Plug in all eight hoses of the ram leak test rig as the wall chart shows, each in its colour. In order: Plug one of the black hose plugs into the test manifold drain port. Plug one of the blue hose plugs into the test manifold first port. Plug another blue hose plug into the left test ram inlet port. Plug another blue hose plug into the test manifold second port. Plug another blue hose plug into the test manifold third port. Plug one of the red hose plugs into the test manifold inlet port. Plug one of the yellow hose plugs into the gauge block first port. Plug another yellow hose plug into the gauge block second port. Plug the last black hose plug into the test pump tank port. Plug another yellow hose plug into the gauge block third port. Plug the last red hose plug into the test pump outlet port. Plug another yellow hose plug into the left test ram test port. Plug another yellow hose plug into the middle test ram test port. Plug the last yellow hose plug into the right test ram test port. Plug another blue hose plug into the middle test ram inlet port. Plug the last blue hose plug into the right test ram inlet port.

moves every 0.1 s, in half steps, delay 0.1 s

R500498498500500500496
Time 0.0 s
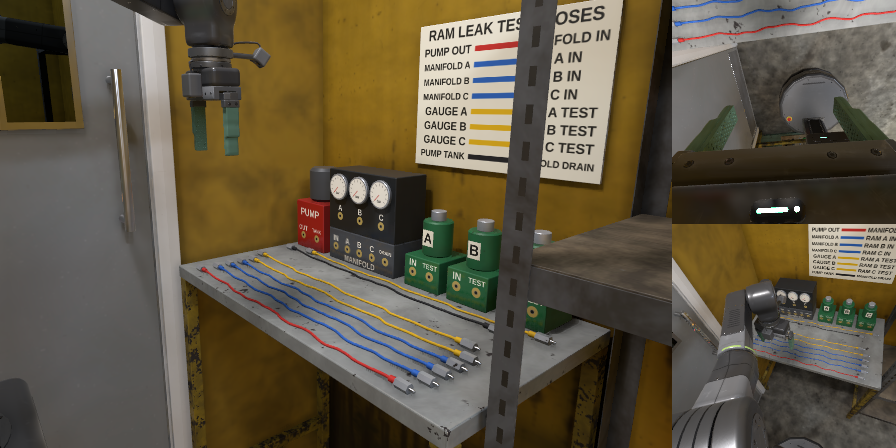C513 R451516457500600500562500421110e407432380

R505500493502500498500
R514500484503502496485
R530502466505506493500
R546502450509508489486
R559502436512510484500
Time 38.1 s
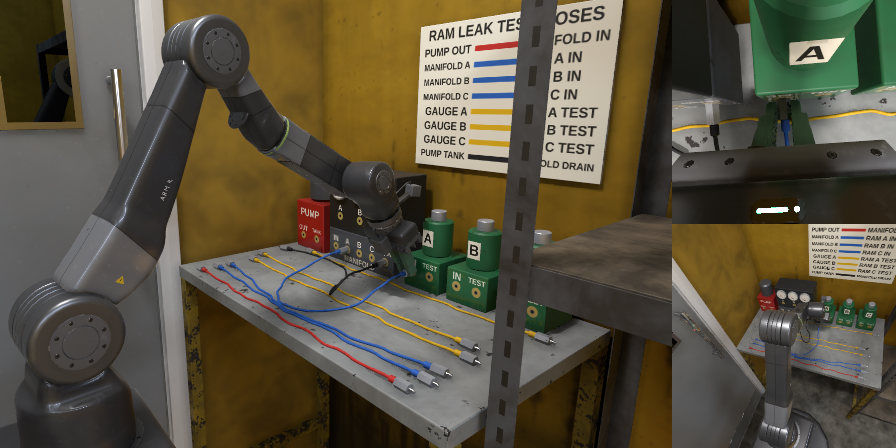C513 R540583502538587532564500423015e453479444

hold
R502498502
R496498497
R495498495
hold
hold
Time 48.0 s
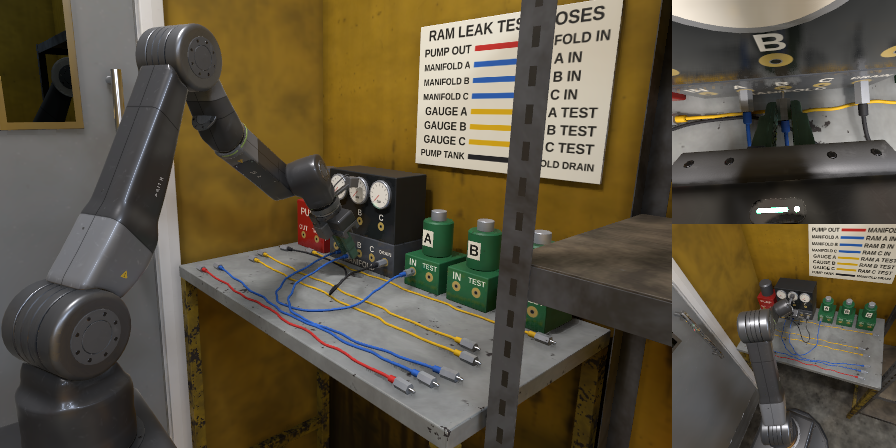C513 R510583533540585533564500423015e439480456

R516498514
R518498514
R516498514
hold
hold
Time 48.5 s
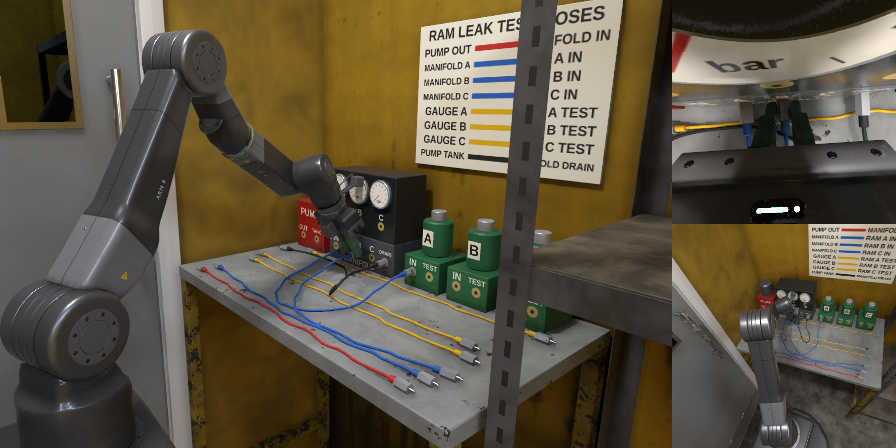C513 R512583535539586532564500423015e441481458

R502498502
R496498497
R495498495
hold
hold
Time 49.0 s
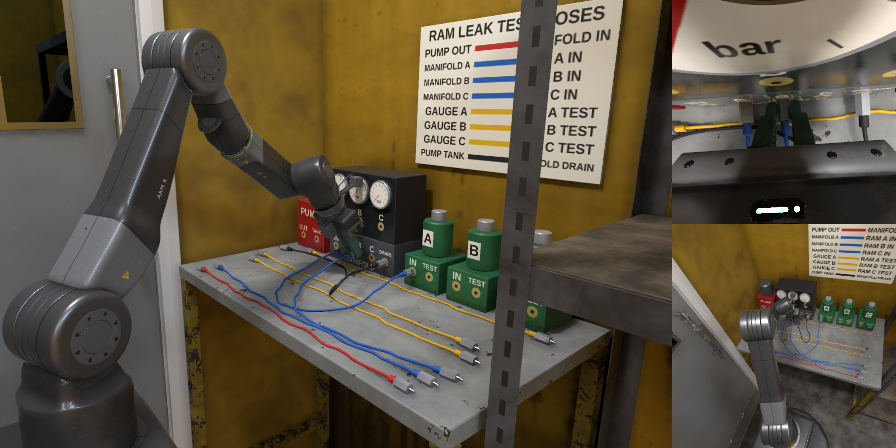C513 R512583535540585534564500423015e440480457

R498498498500502500514
R500498500500502500510
hold
hold
hold
R500498498
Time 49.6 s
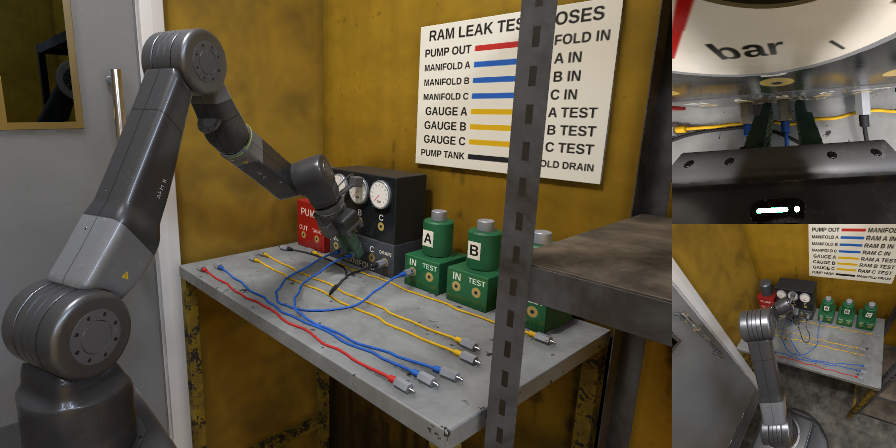C513 R512583535540585533564500423025e440481457

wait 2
R495492495500498500500
R493484493500496500500
R484472488500492500500
R476464483500484500500
R463464480500474500500
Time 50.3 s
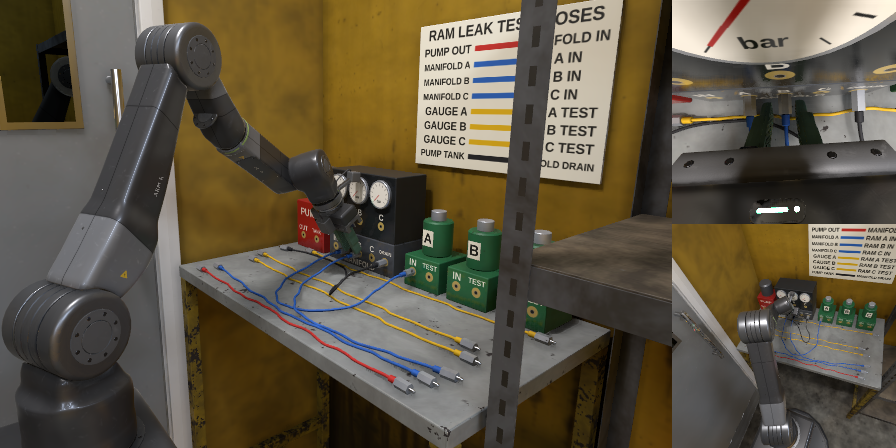C513 R510579533539585535567500426025e439479455

R451474480500468500500
R438486485500464500500
R428494491500462500500
R425500493500460500500
R421502494500460500500
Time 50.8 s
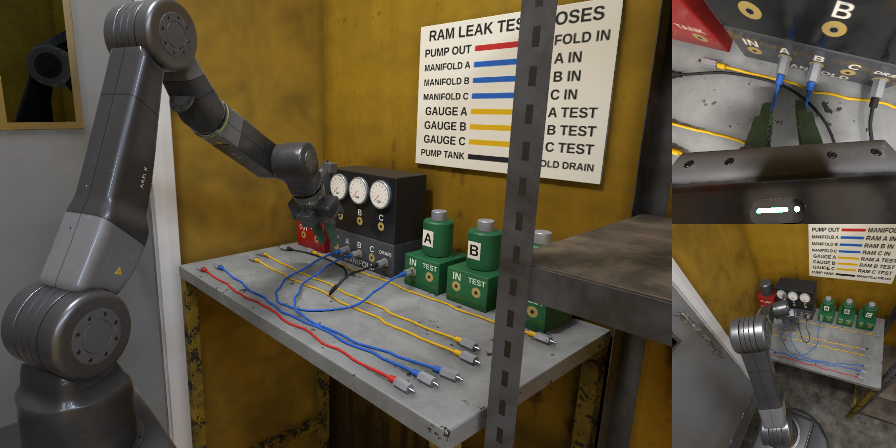C513 R492575530524585546589500454025e431471443

R420504492500462500500
R420504492500462502500
R421502494500460502500
R421504494500460500500
R421502494500462500500
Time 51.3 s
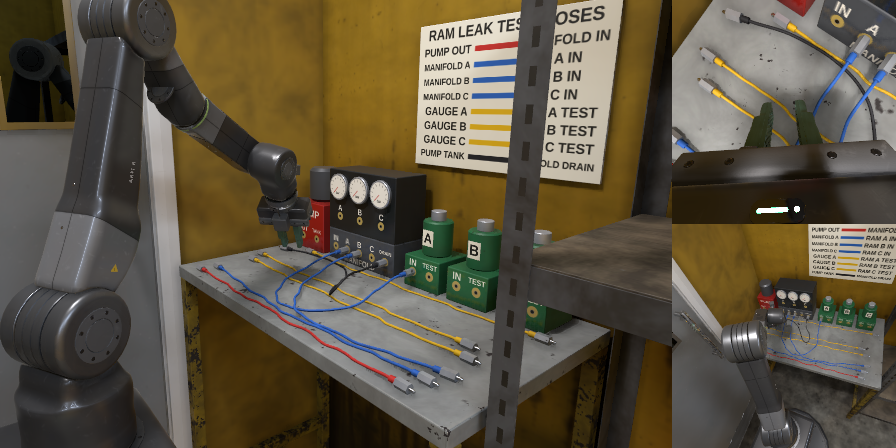C513 R473576529508585552599500485025e426469439

R421502494500462502500
R423504493500460502500
R423504493500460500500
R427506493500462500500
R431508494500462502500
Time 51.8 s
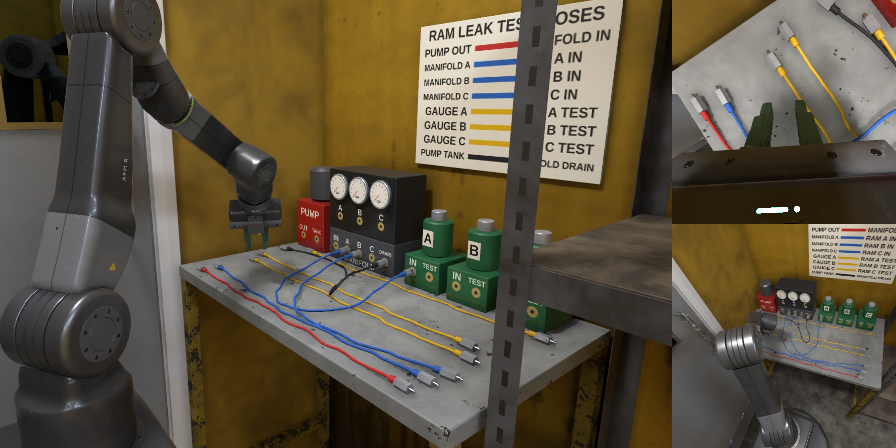C513 R450577528488585551597499524025e422467435

R439512495500460502500
R443514495500460500500
R451514494500464500500
R457512495500470502500
R469508498500478502500
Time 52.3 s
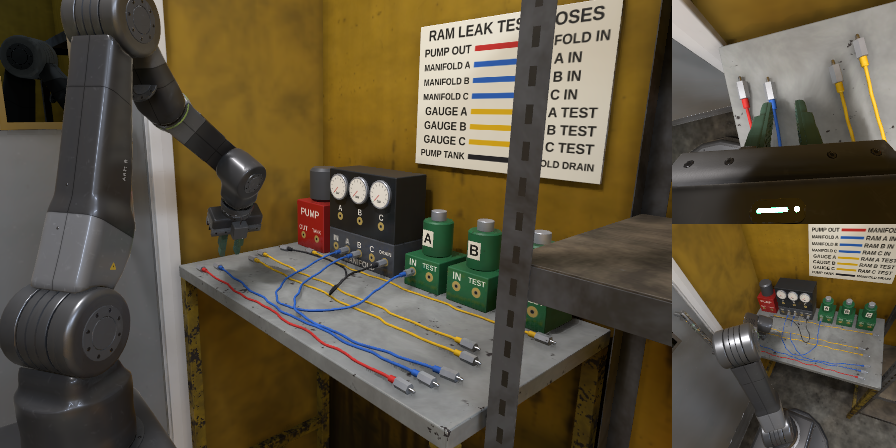C513 R436581527471585545584500555025e421468439

R482504498500486500500
R492502497500492500500
hold
hold
hold
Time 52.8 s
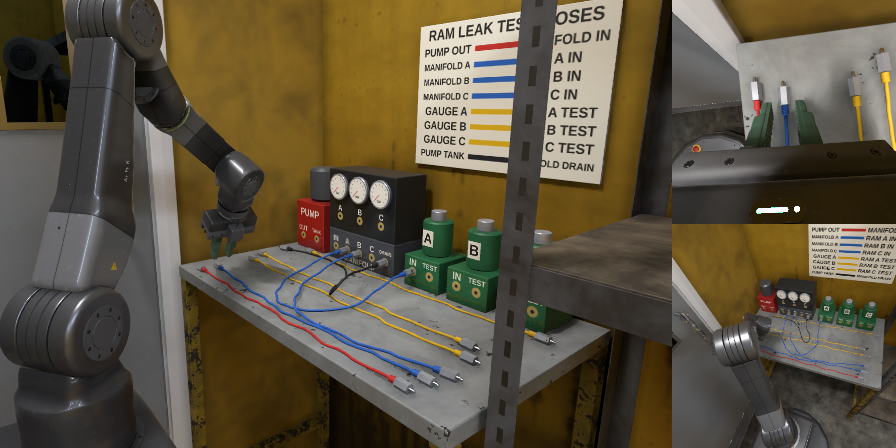C513 R433582527468585542579500561025e421469440

R498506502
R493516507
R488526514
R486534516
R489528511
R493518507
